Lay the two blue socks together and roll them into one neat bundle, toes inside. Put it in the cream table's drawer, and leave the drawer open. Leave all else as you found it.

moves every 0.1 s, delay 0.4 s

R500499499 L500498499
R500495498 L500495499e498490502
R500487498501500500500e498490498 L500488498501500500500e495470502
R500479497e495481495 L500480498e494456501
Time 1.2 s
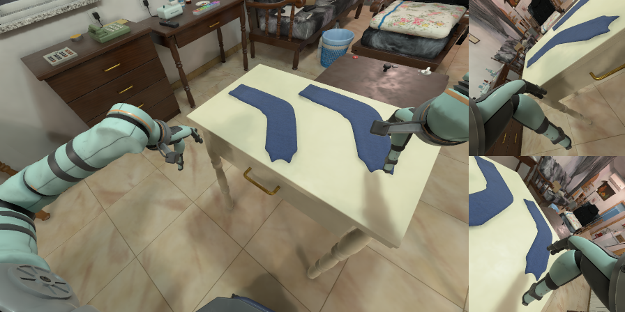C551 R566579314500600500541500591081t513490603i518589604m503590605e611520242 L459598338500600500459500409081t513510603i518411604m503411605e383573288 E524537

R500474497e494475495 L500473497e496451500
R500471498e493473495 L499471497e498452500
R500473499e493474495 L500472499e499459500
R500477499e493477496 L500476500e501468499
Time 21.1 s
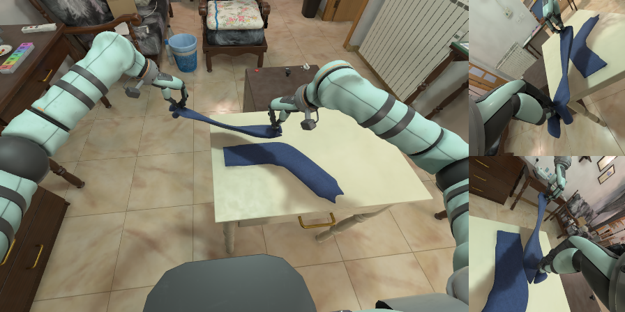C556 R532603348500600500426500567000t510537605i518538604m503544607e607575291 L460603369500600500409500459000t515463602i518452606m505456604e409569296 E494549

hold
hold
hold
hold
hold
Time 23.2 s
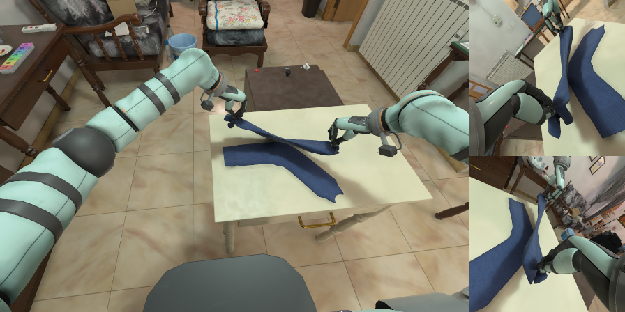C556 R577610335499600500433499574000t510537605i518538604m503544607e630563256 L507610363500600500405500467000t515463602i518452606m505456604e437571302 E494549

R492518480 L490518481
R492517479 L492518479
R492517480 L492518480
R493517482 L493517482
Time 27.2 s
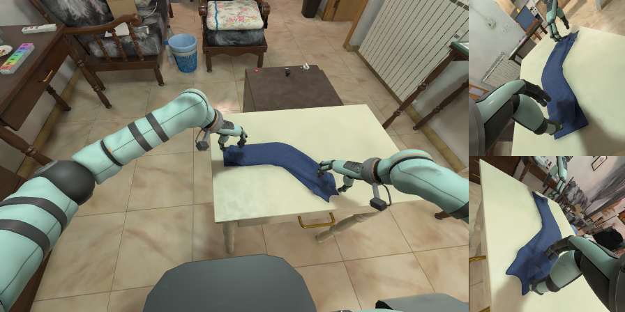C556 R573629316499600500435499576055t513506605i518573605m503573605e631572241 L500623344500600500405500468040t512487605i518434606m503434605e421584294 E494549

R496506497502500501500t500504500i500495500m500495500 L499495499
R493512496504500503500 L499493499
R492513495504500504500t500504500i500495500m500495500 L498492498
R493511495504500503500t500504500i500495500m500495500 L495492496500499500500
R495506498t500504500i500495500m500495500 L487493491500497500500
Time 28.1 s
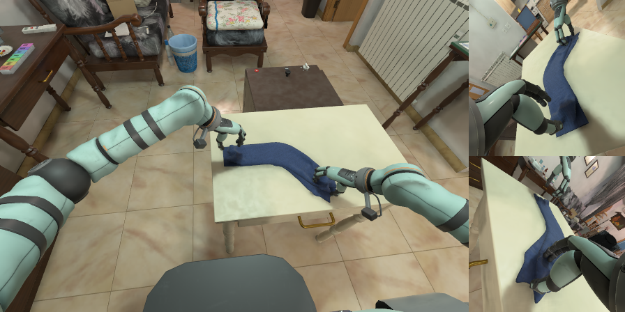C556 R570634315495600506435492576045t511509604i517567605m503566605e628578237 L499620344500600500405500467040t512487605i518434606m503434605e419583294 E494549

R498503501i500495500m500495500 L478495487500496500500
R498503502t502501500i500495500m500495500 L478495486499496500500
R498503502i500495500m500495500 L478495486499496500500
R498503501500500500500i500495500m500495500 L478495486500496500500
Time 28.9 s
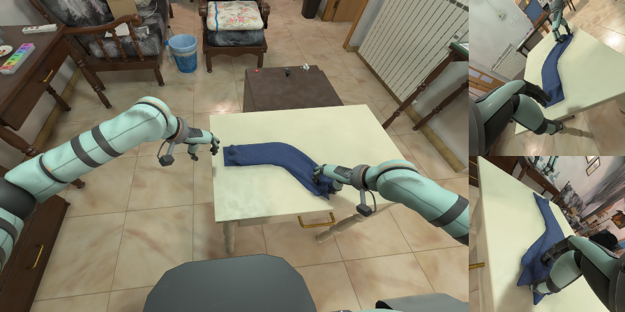C556 R568634317496600505436493576036t511506604i518555605m503555605e628580240 L479616332500600501410500456040t512487605i518434606m503434605e399582284 E494549

Ri500495500m500496500 L479495486500496500500
R499503500i500495500m500496501 L483496489499497500500
R499503500i500494500m500496501 L488497492499498500500
R500502500498500498500i500494499m500496500 L494498496
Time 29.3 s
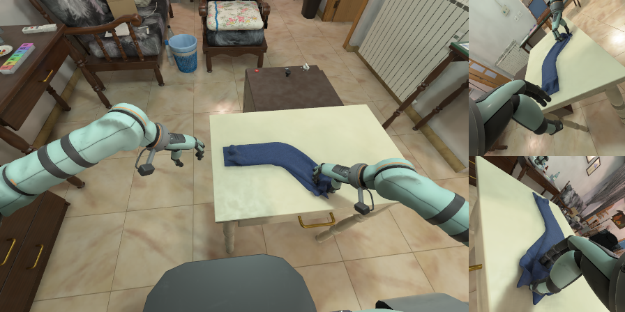C556 R567634318496600505436494576031t512507604i517550605m503550605e627581241 L470615327500600500413500450040t512487605i518434606m503434605e390580277 E494549

R499499500496500496500i501494499m500495500e498502509
R497492503492499493500i500495498m500495500
R494483506488499490500
R491480509487500489500t500512499i499498499m500499499
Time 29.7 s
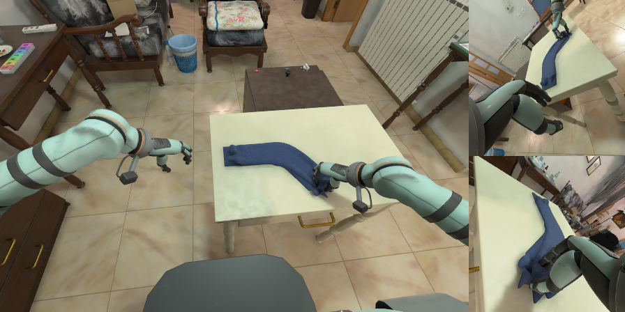C556 R567634319496600504436494576024t512508604i517544606m503545605e627582242 L463614322500600500415500447040t512487605i518434606m503434605e383578271 E494549

R489482511487500488500t501525496i499491496m501496497
R487486514486500488500t503535490i498484491m501492494
R484491517487500488500t503532488i498482489m501490494
R483497519488500489500t503528489i498482489m501491496
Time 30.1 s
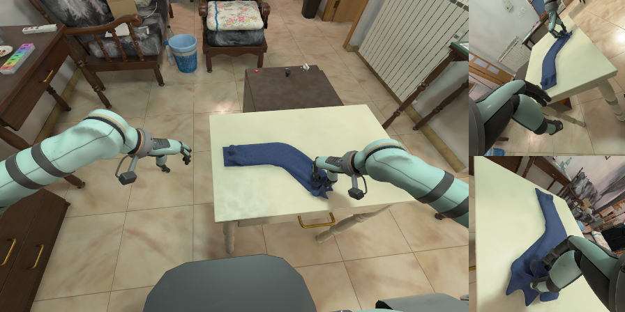C556 R565630321508599490435512575018t513509604i517538604m503540605e627579252 L463614322500600500415500447040t512487605i518434606m503434605e382577270 E494549

R483503519489500490500t503528489m501491496
R483508517490500491500t503529488m501491496
R485510515491500492500t503531487
R491506509495500495500
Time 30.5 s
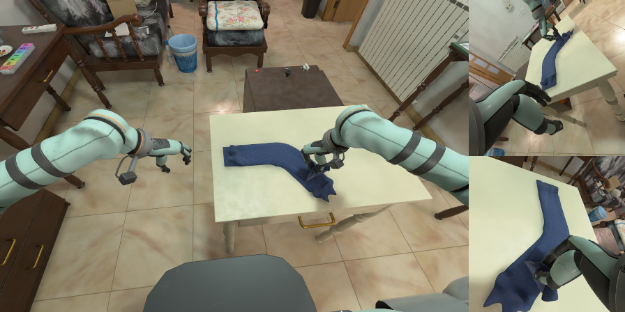C556 R559626328527591468441542569000t513523603i517535603m504536603e617576279 L463614322500600500415500447040t512487605i518434606m503434605e383577270 E494549

R497501502499500498500
Rt503531486
hold
hold
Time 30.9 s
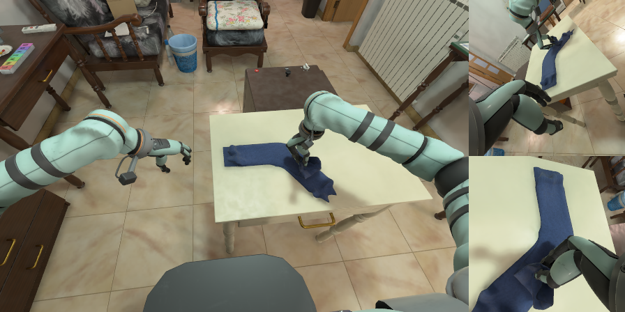C556 R554629334536582456446557563000t513524604i517535603m504534603e607577290 L463614322500600500415500447040t512487605i518434606m503434605e383577270 E494549

hold
R500499500
L500499500
hold
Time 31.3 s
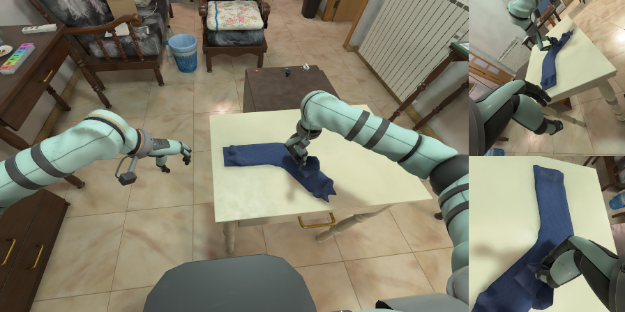C556 R553630334537582456447557563000t513524604i517535603m504534603e606577291 L463614322500600500415500447040t512487605i518434606m503434605e383577270 E494549

hold
R501498499t503531487i497483489m501494496
R501498498t502523492i499493495m500502499
R501498498t500504499i500513502m499517502
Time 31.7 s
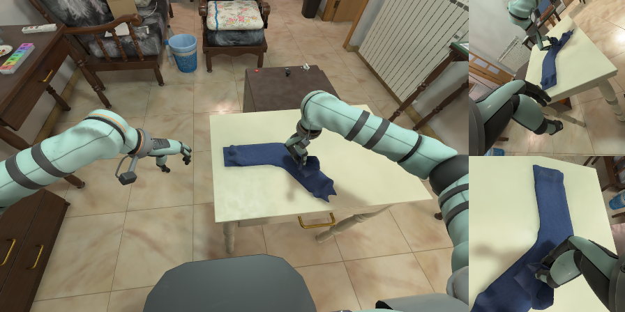C556 R553630334537582456447557563000t513524604i517536603m504534603e606577291 L463614322500600500415500447040t512487605i518434606m503434605e383577270 E494549

R501497498t499489501i501526502m500529502
R501497497t499485501i500524501m500527502
R501497498i500521500
R498494502t500493500i500510500m500508500
R494491506i500504500
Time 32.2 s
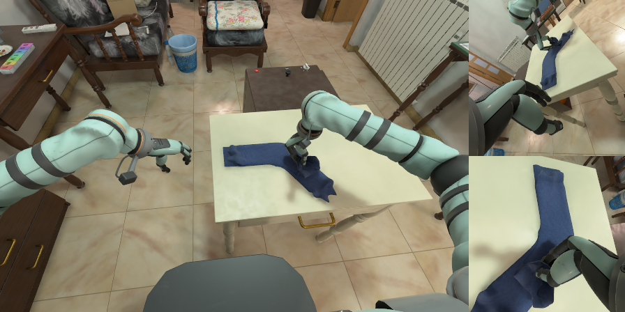C556 R554630334537582456447557563000t513527603i517540604m504538603e606577291 L463614322500600500415500447040t512487605i518434606m503434605e383577270 E494549

R493490507m500501500
R495488504502500502500
R508486490508500507500e520501481
R521486476513500512500 L501498498
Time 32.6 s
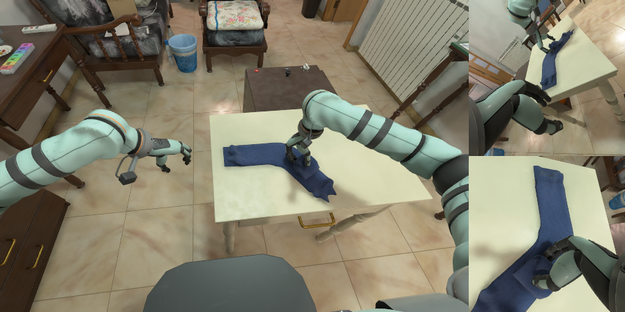C556 R554628334537582456447557563039t512513604i517565605m503565605e606576291 L463614322500600500415500447040t512487605i518434606m503434605e383577270 E494549

R527491469515500514500
R528497467516500514500
R527506468515500513500
R526513469515500513500e526498428
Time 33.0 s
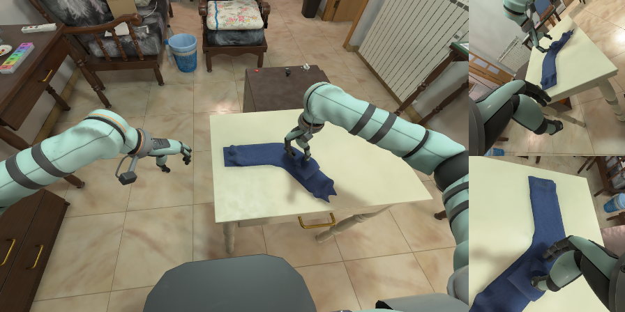C556 R555623333531588463443548567041t512512604i518566605m503566605e614575283 L463614322500600499415500447040t512487605i518434606m503434605e383577269 E494549

R526515469515500513500e518500424
R525514470514500512500
R516509481509500507500
R506503493
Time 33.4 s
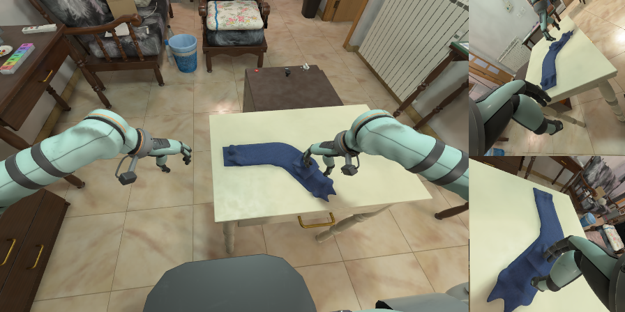C556 R564623322514598483437522574041t512512604i518566605m503566605e626573263 L463613322500600500415500447040t512487605i518434606m503434605e382577270 E494549

hold
hold
R496505502t500503500i500497500m500497500
R493511504t500505500i500495500m500495500
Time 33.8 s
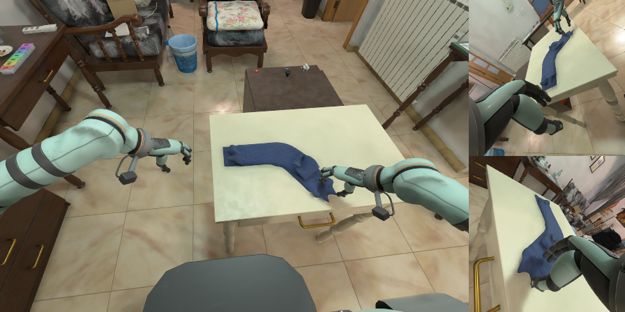C556 R573629312497600502435497576041t512512604i518566605m503566605e630573236 L463613323500600500415500447040t512487605i518434606m503434605e382577271 E494549

R492512505t500505500m500495500
R493510505t500504500i500495500m500495500
R495506503t500504500i500495500m500495500
R498502502i500495500m500495500
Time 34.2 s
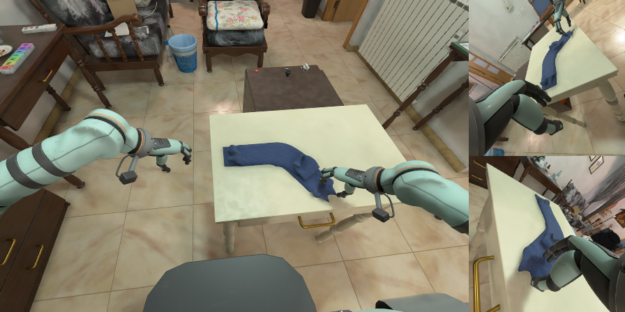C556 R572631312498600502435497576040t512513604i518566605m503565605e630574235 L463614323500600500415500447040t512487605i518434606m503434605e383577270 E494549

R498502501i500495500m500495500
R498502502t501505500i500495500m500495500
Ri500495500m500495500
R499502501t501505500i500495500m500496500
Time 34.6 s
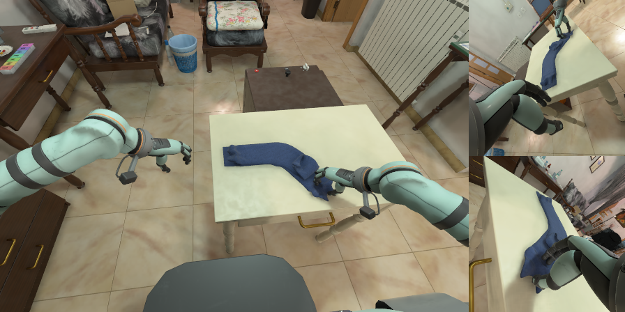C556 R570635315498600502435497576029t512516604i517559605m503558605e628580239 L463614323500600500415500447040t512487605i518434606m503434605e383577271 E494549

R498503501t501505500i500495500m500496500
R498503501499500500500t501505500i500495500m500496500
R499503501t501506500i500495500m500496500
R499503501t501506500i500495500m500496501
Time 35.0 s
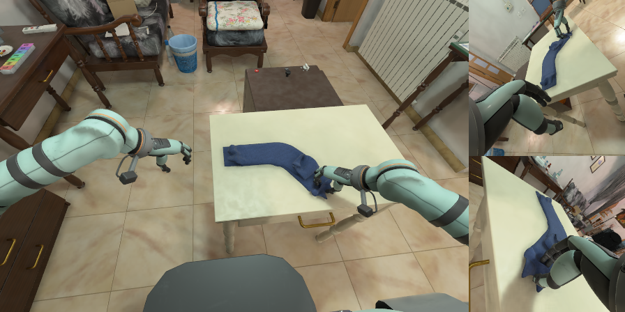C556 R569635316498600502435497576022t512519604i517554605m503553605e628580240 L463614323500600500415500447040t512487605i518434606m503434605e383577271 E494549

Rt500506500i500495500m500496501
R500502499499500499500t500506500i500495500m500496501
R498496501496500496500t500506500i500495499m500495500
R495489505492500493500t500506500i500494499m500495500
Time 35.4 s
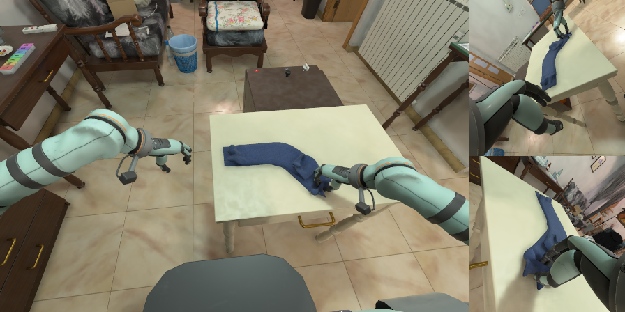C556 R568635317498600502435497576011t512523605i517547605m504547605e628581242 L463614323500600500415500447040t512487605i518434606m503434605e383577271 E494549

R492483509489500491500t500507500m500495500
R490479511488500489500t500509499
R486482514488500489500t501512497i500495498m500496498
R482487518488500489500t502526490i498486494m501491495
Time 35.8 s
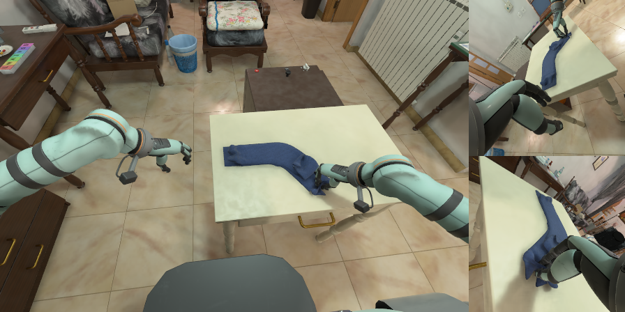C556 R567634318500600499435501576002t513528605i517543606m504543606e627580244 L463614323500600500415500447040t512487605i518434606m503434605e383577270 E494549

R481492521488500490500t504537482i497479489m502487492
R481496521489500491500t505539479i496478487m502487492
R481501520491500491500m502487492
R482506518492500492500
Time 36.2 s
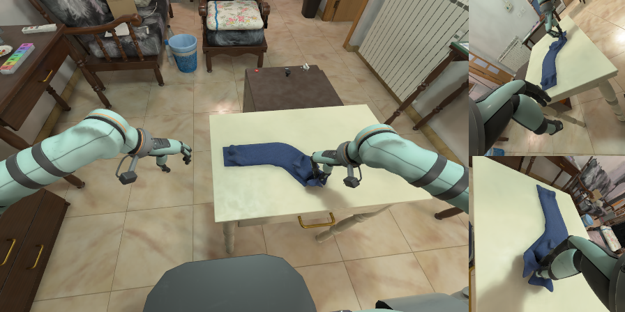C556 R563627322515597481437524574000t513528606i518541605m503540607e625576263 L463614322500600500415500447040t512487605i518434606m503434605e383577270 E494549

R484508517492500493500
R485509516493499494500
R491505509497499496500
R497501502
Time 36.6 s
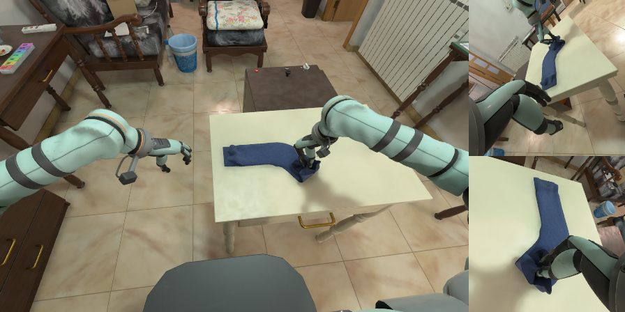C556 R556626331529589465442546568000t511530606i518539604m503539606e613576284 L463614322500600500415500447040t512487605i518434606m503434605e383577270 E494549

hold
hold
hold
hold
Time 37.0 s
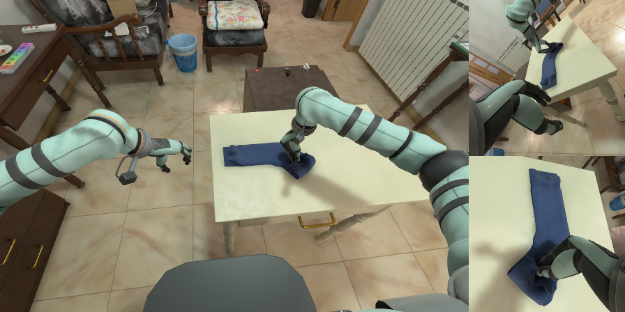C556 R551630337537582456447558562000t511530606i518539604m503539606e602578294 L463614322500600500415500447040t512487605i518434606m503434605e383577270 E494549

hold
hold
R501498498t506537480
R501497498t504526488i498489494m501496496
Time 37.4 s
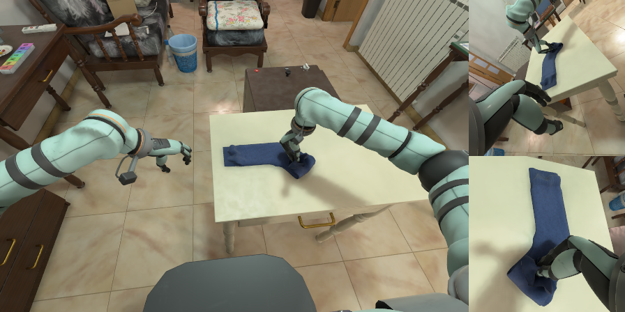C556 R550630338537582457447557562000t511530606i518539604m503539606e602578294 L463614322500600500415500447040t512487605i518434606m503434605e383577270 E494549

R501497498t502501498i500512502m500518502
R501497498t501480500i500529502m500527500
R501497498t502474499i500533500m500529499
R500496499t501474500i499524499m501518498
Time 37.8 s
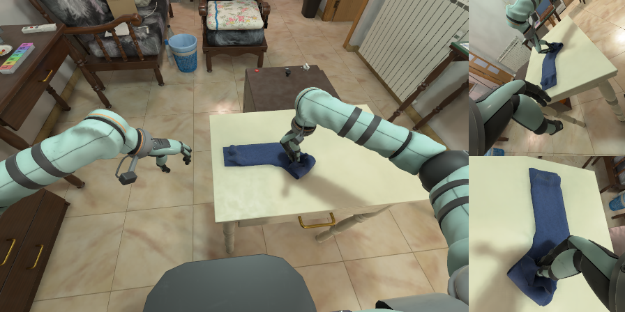C556 R551630337537582457447557562000t511530606i518539604m503539606e602578294 L463614322500600500415500447040t512487605i518434606m503434605e383577270 E494549

R496493504t500487499i499513498m500510499
R492490508500500501500t500496500i499506499
R495486506505501505500i500502500e501502498
R502484500512501510500i500499500
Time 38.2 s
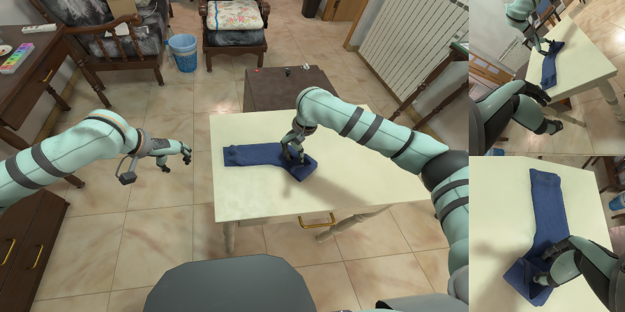C556 R551629337537582457447557562039t513514605i518566606m503566606e603577294 L463614322500600500415500447040t512487605i518434606m503434605e383577270 E494549

R511484492519500517500
R518487486525500522500i500498500
R521495483527500524500
R520503483527500524500e528525420
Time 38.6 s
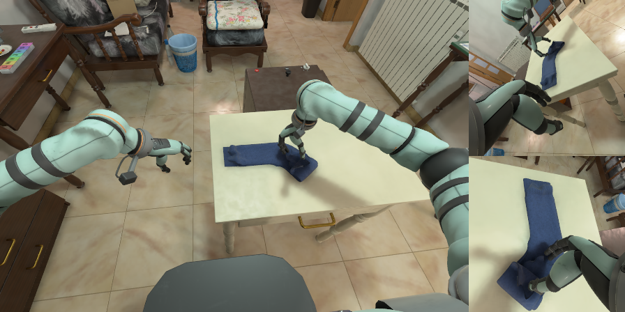C556 R549625339532586461444551566054t513506605i517574605m503572606e603577294 L463614322500600500415500447040t512487605i518434606m503434605e383577269 E494549

R519508484527500524500e514529417
R519510485526500522500e504525424
R513507491517501513500e500514454
R506503497e499505484
